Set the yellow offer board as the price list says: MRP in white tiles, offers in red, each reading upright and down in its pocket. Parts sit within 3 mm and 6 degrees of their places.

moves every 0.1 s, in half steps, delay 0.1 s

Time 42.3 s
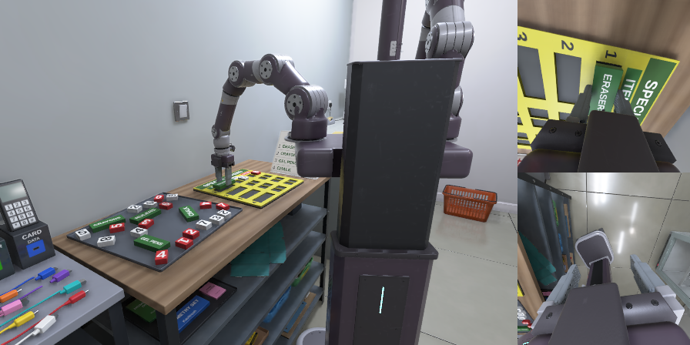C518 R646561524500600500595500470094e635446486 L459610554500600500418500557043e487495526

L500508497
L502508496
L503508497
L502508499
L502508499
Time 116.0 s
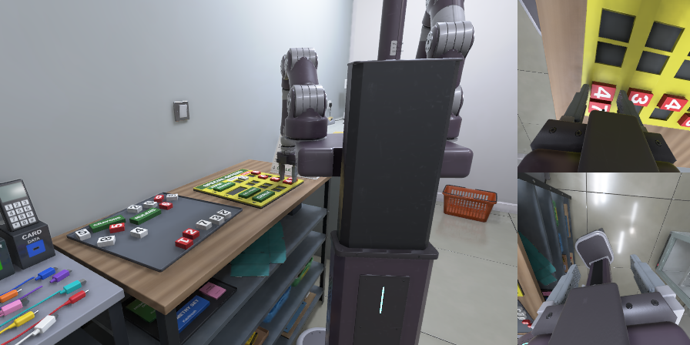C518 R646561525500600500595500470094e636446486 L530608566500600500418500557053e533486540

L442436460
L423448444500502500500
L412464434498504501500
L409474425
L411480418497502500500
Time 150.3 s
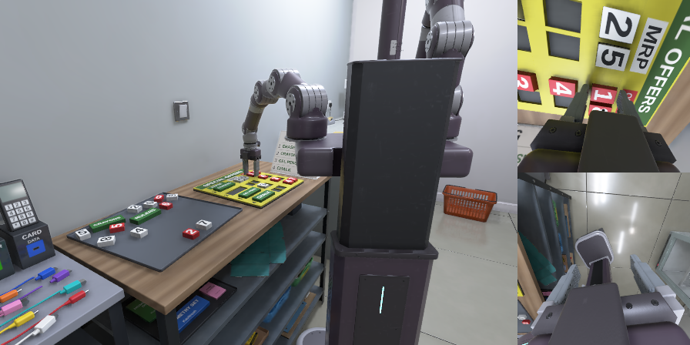C518 R646561524500600500595500470094e636446486 L487613596500600500418500557053e508512546

L499472496500498500500
L497448490500494500500
L487436461500488500500
L476438431500482500500
L466446408500478500500
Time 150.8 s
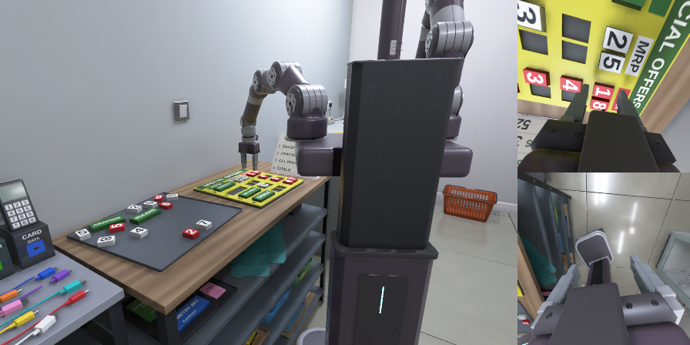C518 R646561525500600500595500470094e636446486 L484601588500600501413500550053e506497541

L460458395498476501500
L458470389497474500500
L458476389497474500500
L456480387497474500500
L456482387497476500500
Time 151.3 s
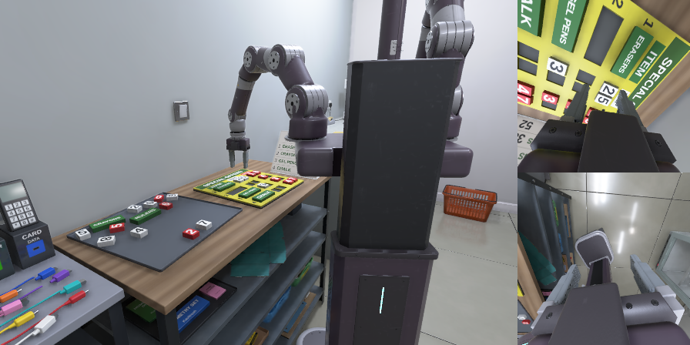C518 R646561524500600500595500470094e636446486 L473593559500600501404500528053e499481525

L457484385497476500500
L457486385498474501500
L457488385498474501500
L458490386497476500500
L458492386497476500500
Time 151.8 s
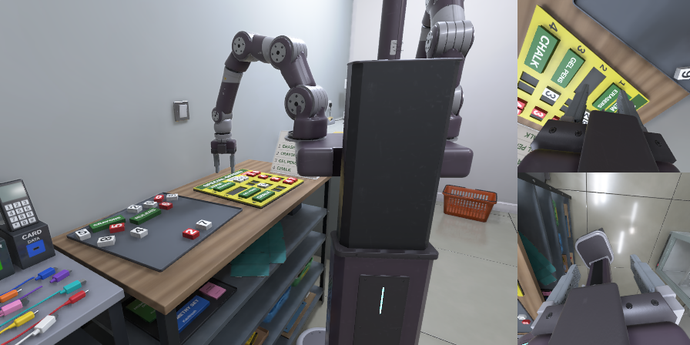C518 R646561524500600500595500470094e636446486 L461590529500600501400500505053e491473508

L458492389498476501500
L465494406498480501500
L473496428497484500500
L485496458497490500500
L493498480
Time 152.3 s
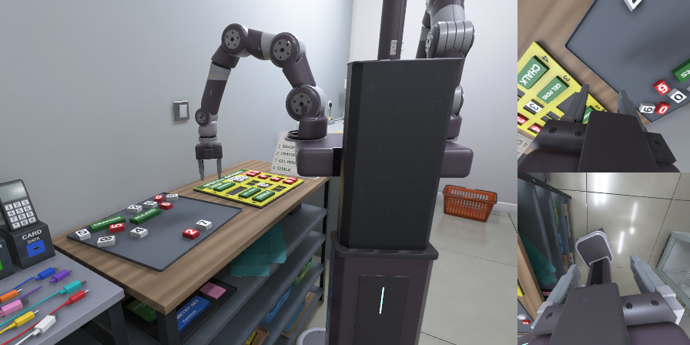C518 R646561524500600500595500470094e636446486 L453589507500600501401500488053e486471495

hold
hold
hold
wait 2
L503498500
hold
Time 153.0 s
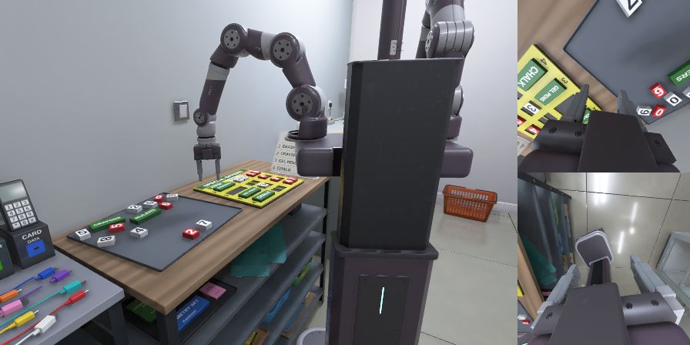C518 R646561524500600500595500470094e636446486 L452589506500600500401500488053e485472495

hold
hold
B498501496
B491506486
B481512471
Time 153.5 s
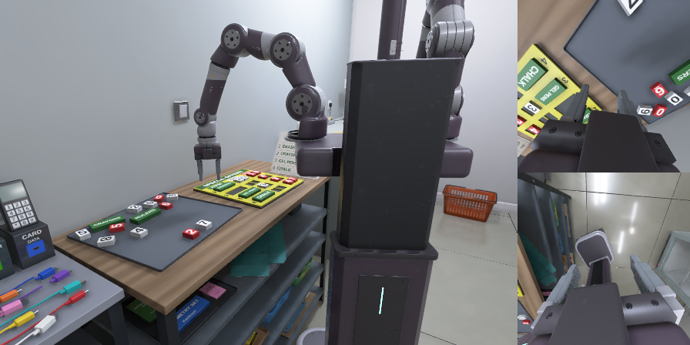C518 R647562522500600500595500468094e635446484 L453589508500600499401500490053e485472495

B471518456
L496500490 B464523444
B459528435
B456530431
B456530431
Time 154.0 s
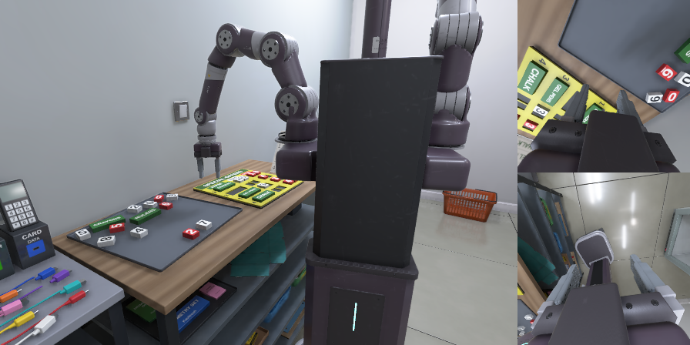C518 R643561488500600501586500448094e624446454 L451589516500600500401500511053e480472497

B459528434
B463525440
B469520450
B477515464
B487509479
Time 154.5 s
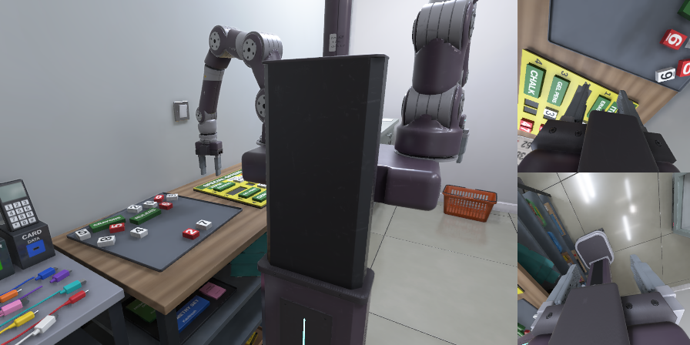C518 R633561458500600501573500432094e608446429 L450589524500600500405500532053e476471500

hold
hold
hold
hold
hold
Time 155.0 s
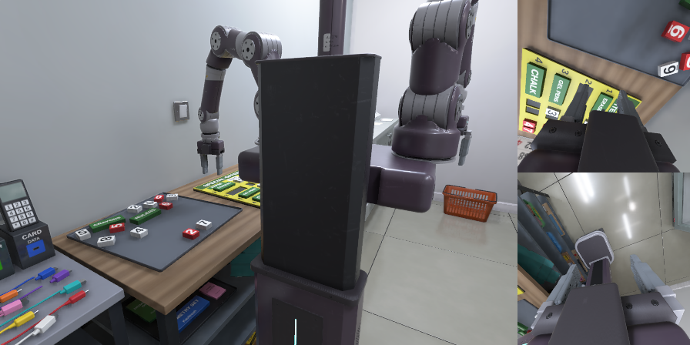C518 R633561457500600500572500431094e607446427 L452589526500600500406500533053e476471501

L480496480500496500500
L461494464500490500500
L444492447502484501500
L432494436502480501500
L423496427500476500500
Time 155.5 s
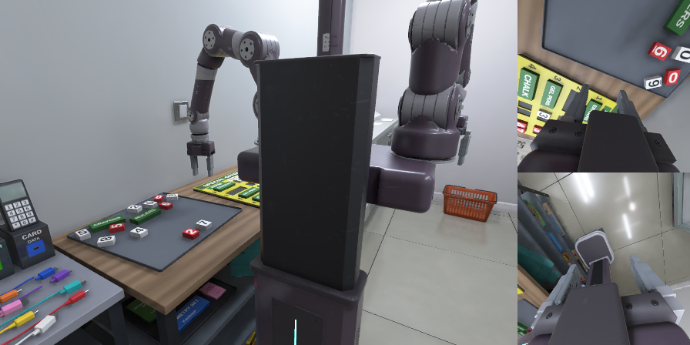C518 R633561457500600500572500431094e607446427 L440588515500600501402500522053e469471493

L418498423500476500500
L416500422499476502500
L416500422497476501500
L416502422497476501500
L416506422499474502500
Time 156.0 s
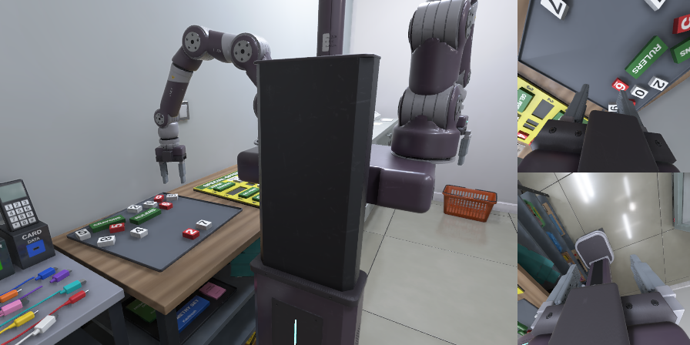C518 R633561457500600500572500431094e607446427 L417588494501600501400501499053e456476481

L416508422499474502500
L416510422499476502500
L417516425499476502500
L419522426497476501500
L421530426497476503500
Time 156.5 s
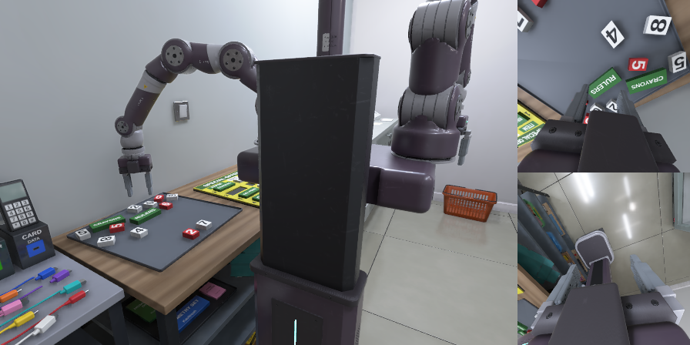C518 R633561457500600500572500431094e607446427 L394593473501600501403502476053e444488468

L425538431498476504500
L444544447499482502500
L466544468499488502500
L484530487
L495514496
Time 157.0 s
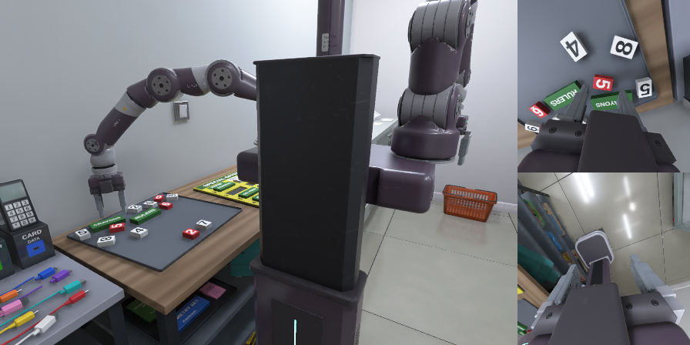C518 R632561457500600500572500431094e607446427 L381603461501600501407501462053e436505461

hold
hold
hold
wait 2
L505498504
hold
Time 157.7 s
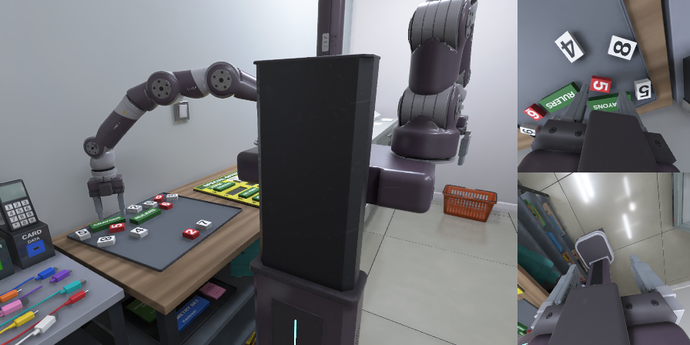C518 R633561457500600500572500431094e607446427 L381604461500600500407500462053e436505462

hold
hold
L507520505500498500500
L511540509500496500500
L508544508
